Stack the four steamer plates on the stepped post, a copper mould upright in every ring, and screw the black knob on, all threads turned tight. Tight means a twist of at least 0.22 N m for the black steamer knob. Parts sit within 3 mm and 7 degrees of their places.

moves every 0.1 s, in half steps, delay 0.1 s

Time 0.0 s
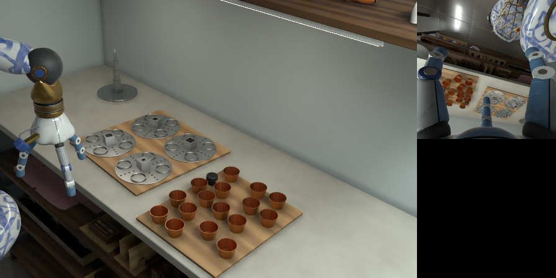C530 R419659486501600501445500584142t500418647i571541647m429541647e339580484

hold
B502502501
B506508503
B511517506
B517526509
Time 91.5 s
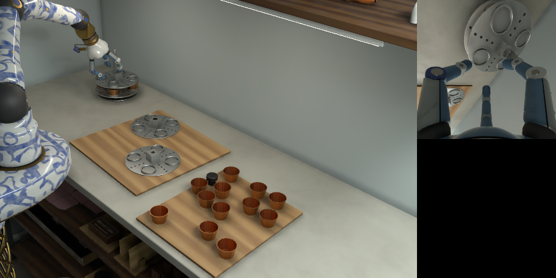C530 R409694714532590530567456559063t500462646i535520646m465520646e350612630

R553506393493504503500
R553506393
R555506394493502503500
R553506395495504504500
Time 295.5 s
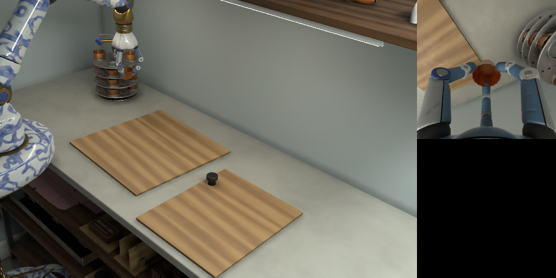C530 R427680689500600500530500596043t500470646i525514646m474514646e380593625

R448478596502478501500
R450480594502480501500
R448484596503480500500
R454490585501482498500
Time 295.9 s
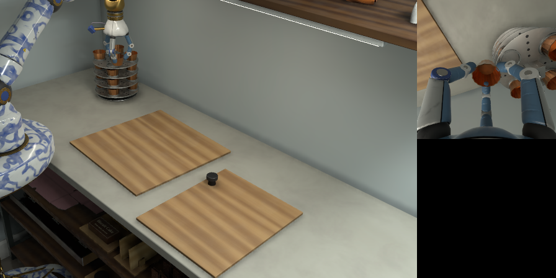C530 R416675709499600500515500599043t500470646i525514646m474514646e379603636

R468508558500488500500
R486526527502494501500
R497522508
hold
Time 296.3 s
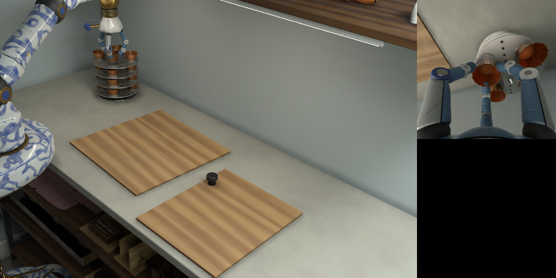C530 R411678719499600500507500600043t500470646i525514646m474514646e378614645

hold
hold
R501508498
R501518498
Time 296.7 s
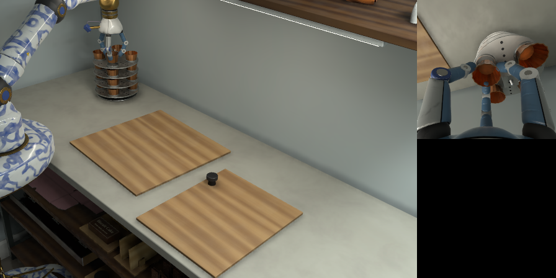C530 R411678719499600501507499600043t500470646i525514646m474514646e378614645

R501522498
R500518500
R500510500
hold
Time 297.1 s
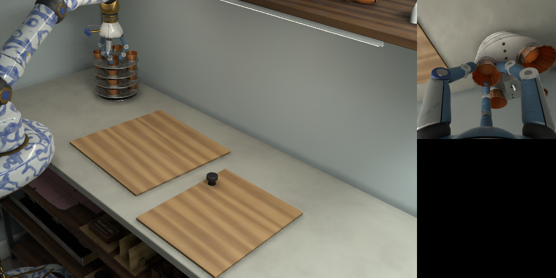C530 R411682719499600501507499600043t500470646i525514646m474514646e378614645

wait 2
Rt500505498i495497498m505496498
Rt500501500i499500500m501500500
Rt500499500i501500500m499500500
Rt500498500i501501500m499501500
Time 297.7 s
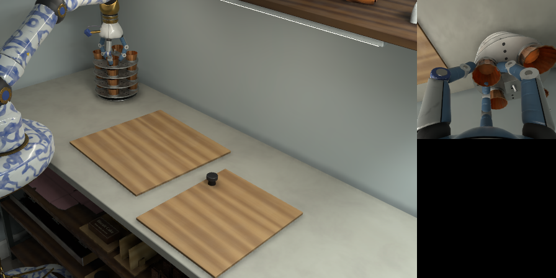C530 R411682719499600501507499600044t500469646i526514646m474514646e378614645

Rt500498500i502501500m498501500
Rt500498500i502501500m498501500
Rt500495500i505503500m494503500
Rt500495500i505503500m495503500
Ri504503500m496503500
hold
